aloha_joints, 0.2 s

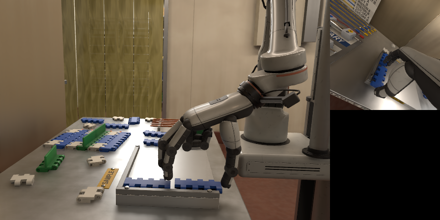R joints -77 12 119 -76 63 97, 333 461 55, 15 0 -99, 99 2 15, 105, tips 22 3 176, 34 129 178, 9 129 178, -14 56 86, -31 56 80. Torso joints 452. Base. Camera 379 1085 315, 4 -98 -19, -100 -5 2
[-1.341, 0.204, 2.075, -1.333, 1.104, 1.694, 0.77, 0.022, 0.003, 0.176, 0.034, 0.129, 0.178, 0.009, 0.129, 0.178, -0.014, 0.056, 0.086, -0.031, 0.056, 0.080, 0.452, 0.000, 0.000, 0.000]

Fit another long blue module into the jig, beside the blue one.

[-1.321, 0.210, 2.069, -1.336, 1.087, 1.691, 0.76, 0.022, 0.002, 0.176, 0.034, 0.128, 0.178, 0.009, 0.129, 0.178, -0.014, 0.056, 0.089, -0.030, 0.056, 0.082, 0.452, 0.000, 0.000, 0.000]
